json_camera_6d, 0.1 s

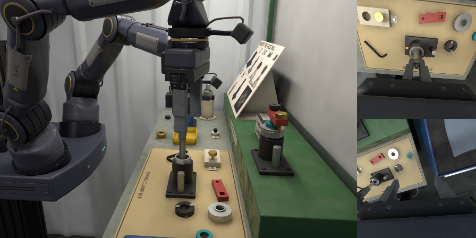R 18 -3 518, 0 95 31, -31 30 -90, 82. L 11 40 804, -1 95 32, -8 31 -95, 12. Base. Camera 442, 0 -95 -31
{"right": {"position": [0.018, -0.003, 0.518], "rotation": [0.950, 0.094, -0.297, -0.312, 0.296, -0.903], "gripper": 0.082}, "left": {"position": [0.011, 0.040, 0.804], "rotation": [0.997, 0.030, -0.072, -0.078, 0.315, -0.946], "gripper": 0.012}, "base": [0.000, 0.000, 0.000]}

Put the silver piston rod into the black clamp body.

{"right": {"position": [0.018, -0.003, 0.518], "rotation": [0.950, 0.095, -0.297, -0.312, 0.296, -0.903], "gripper": 0.082}, "left": {"position": [0.011, 0.045, 0.805], "rotation": [0.997, 0.030, -0.072, -0.078, 0.314, -0.946], "gripper": 0.000}, "base": [0.000, 0.000, 0.000]}
